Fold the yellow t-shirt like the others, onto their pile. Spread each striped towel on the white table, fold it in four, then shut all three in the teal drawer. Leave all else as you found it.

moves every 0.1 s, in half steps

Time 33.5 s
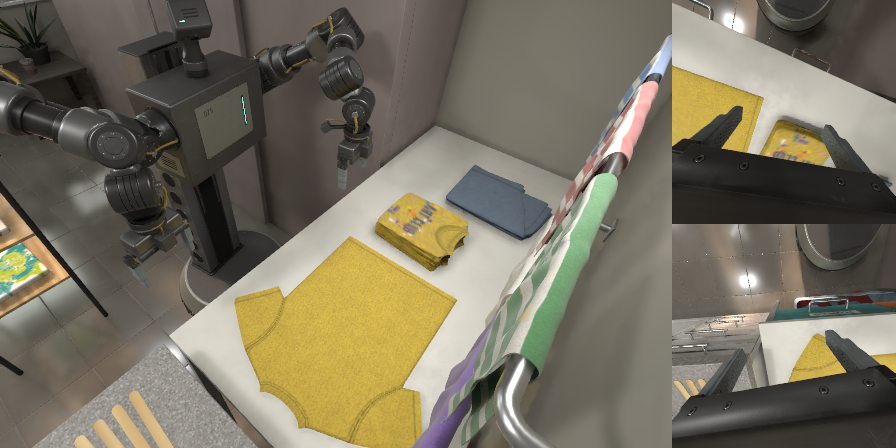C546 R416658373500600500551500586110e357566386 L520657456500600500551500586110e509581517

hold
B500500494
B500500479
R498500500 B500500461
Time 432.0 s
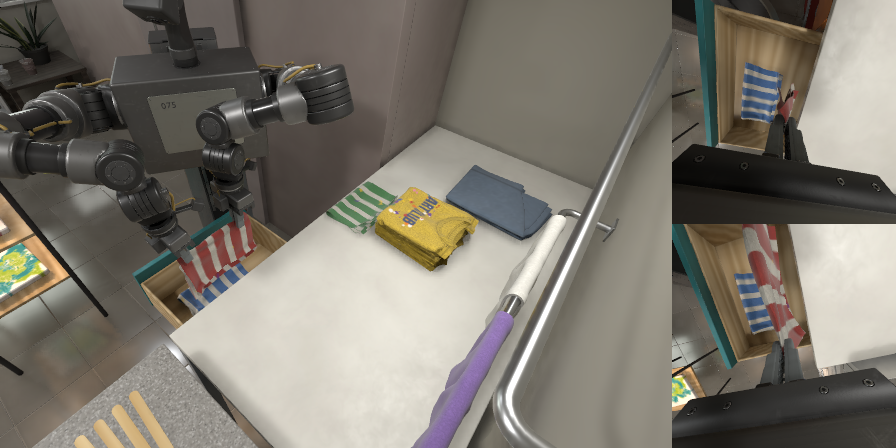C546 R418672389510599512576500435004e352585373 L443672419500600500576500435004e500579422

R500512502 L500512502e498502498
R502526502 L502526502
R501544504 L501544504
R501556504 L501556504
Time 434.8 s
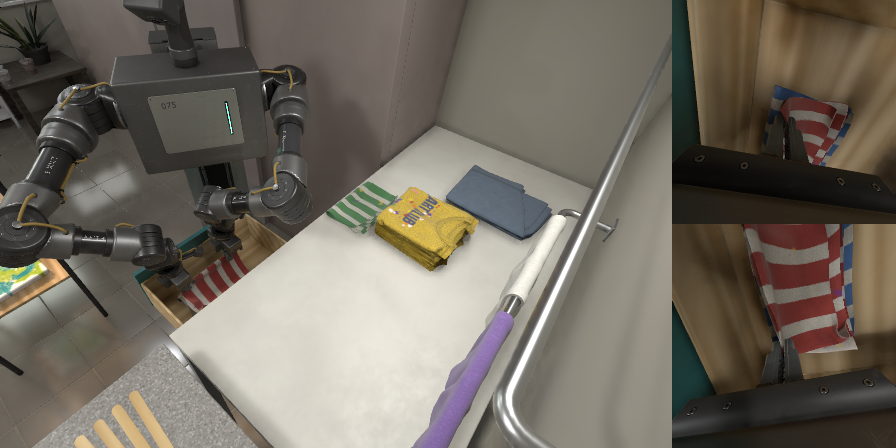C546 R395735410503598519576510435004e350633370 L421735440492599507576510436004e478642414

hold
hold
hold
R500500500
R500504502500500502500 L500504502502500500500
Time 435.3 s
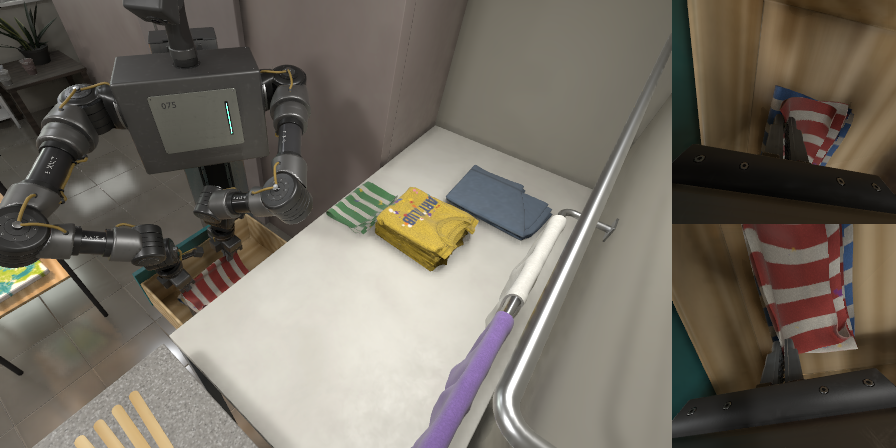C546 R395735410503598519576510435004e349633370 L421735440492599507576510436004e478642414

R498508502502500502500 L498510502502500502500
R497512504503500505510 L497512504503500505510
R495510503503500505500 L495508503503500505500
R495506505505500505528 L495504505505500505527
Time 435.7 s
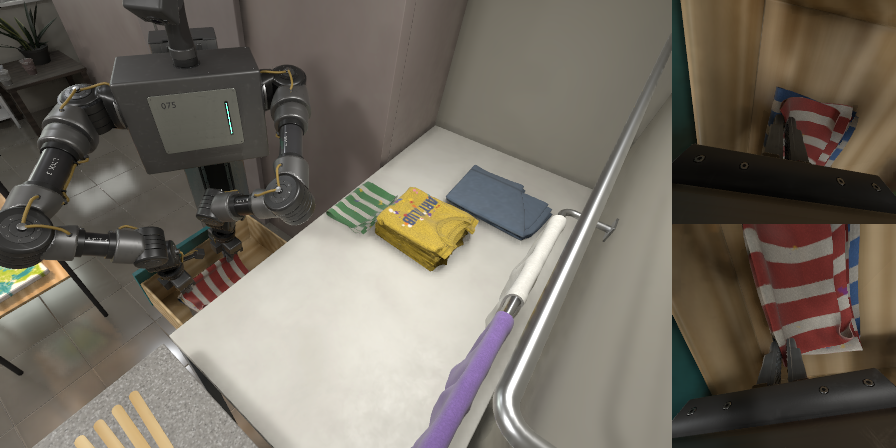C546 R395736410500598520575513435014e351634370 L420736440490599509575513436006e479644414

R493502507507500507500 L493504507507500509500
R491502507509500509518 L491502507508500511526
R493500507508500511500 L493502505509500509500
R495500505507500509500 L495498503507500507500
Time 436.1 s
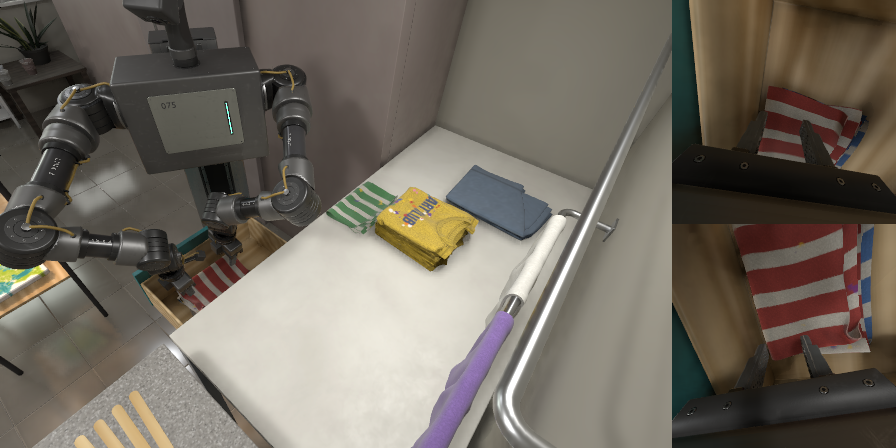C546 R393737412495597525574521436046e353635370 L419737442485598514574521436046e484646415

R495498503 L495498503505500507500
R496494501502500502500 L497492504
R498484500502500502500 L500484502
R502474500500500500500 L500474500498500498500
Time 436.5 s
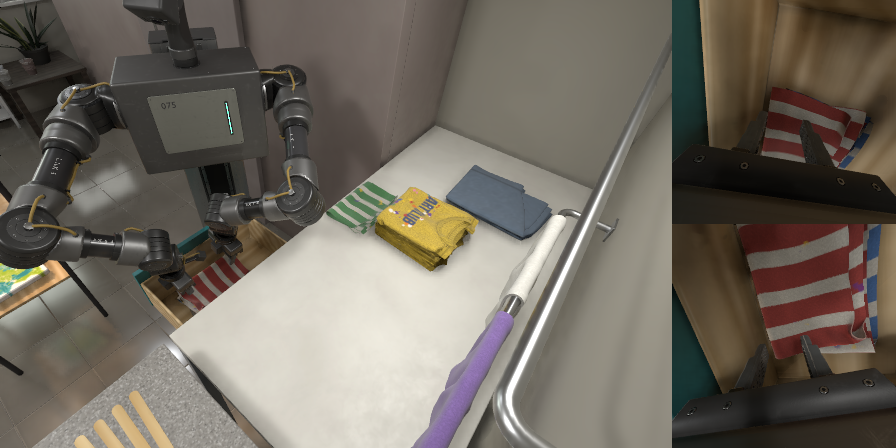C546 R393736412492596527574524437046e354634370 L418735442482597516574524437046e486646416

R502466498497500495500 L502468498497500495500
R502456498493500491503 L502456498493500491500
R505440495490500488500 L505442497490500488500
R509432493488500486500 L507432491488500486503
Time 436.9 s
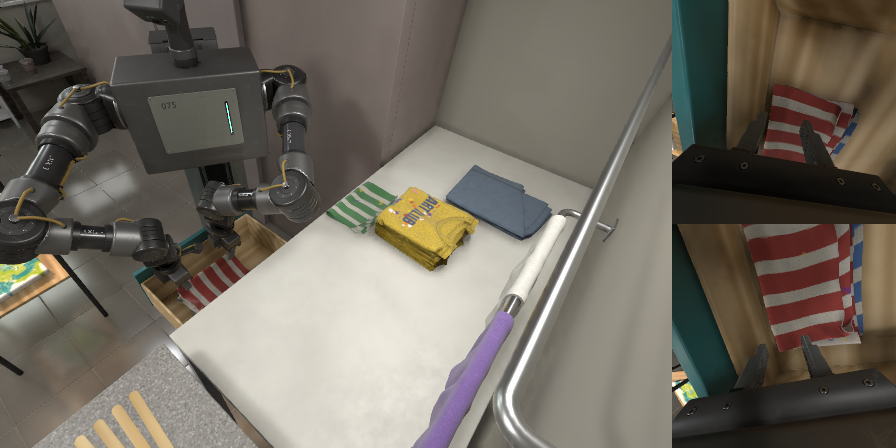C546 R393727411497597524575518436047e351628369 L419727442486598512575518436046e482638413

R516428488488500486500 L514430486488500486500e464420481
R523432481490500488500 L523432481490500488500e478420487
R532434473491500491500 L532434474492500489500e493418491
R535442469493500493500 L535442471493500491500e505432497
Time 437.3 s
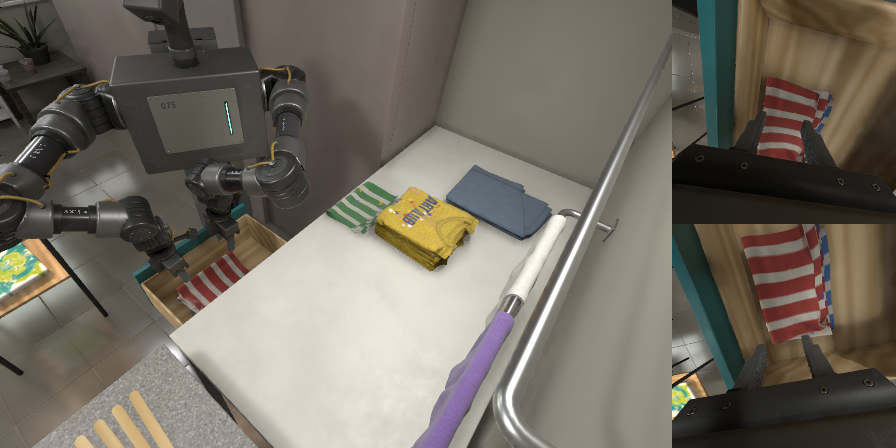C546 R397714408505599516576507435049e348617368 L423714438495600504576507435049e477623410

R532456473493500493500 L530456472495500493500e510440498
R521472481 L521472481497500495500e506454501
L511488492
hold
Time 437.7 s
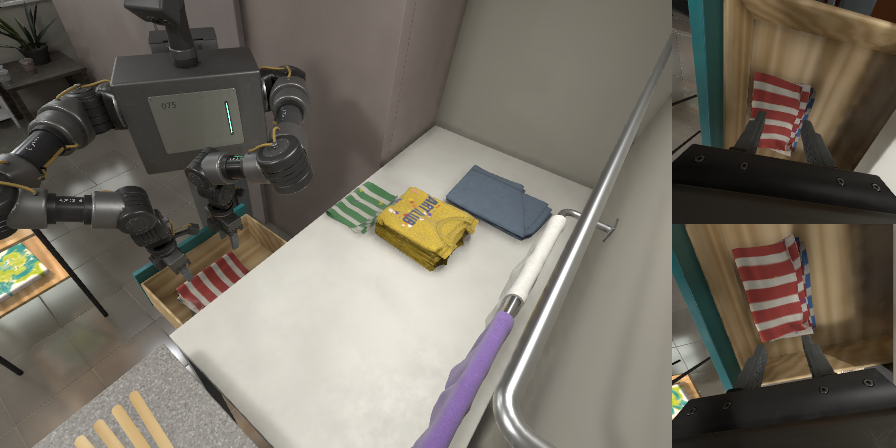C546 R402707404508599513576502435049e349611368 L428708434498600502576502435049e479614410

R502500500 L500500500
hold
R502498498 L502496498
R507484491 L509484493
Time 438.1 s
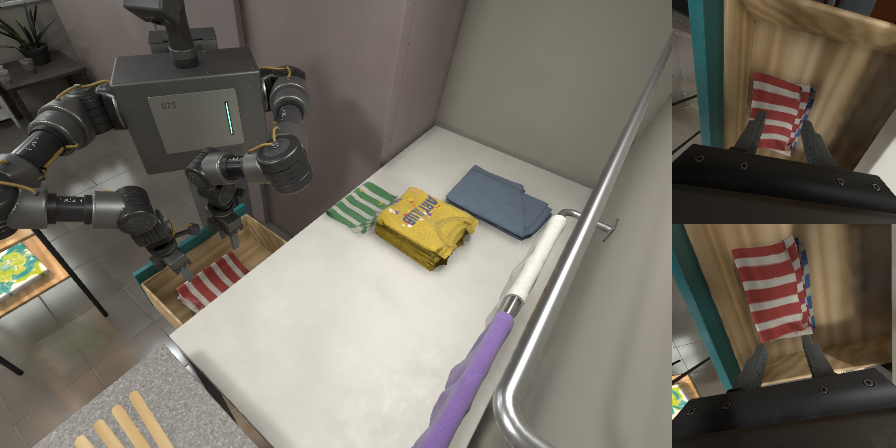C546 R402707404509599513576502435049e349611368 L428707434498600502576502435049e479614410

R517466480498500498500 L518468487498500498503
R529446470 L532450478
R538436461e509442505 L543438470498500498500
R541442456e513446506 L554440466
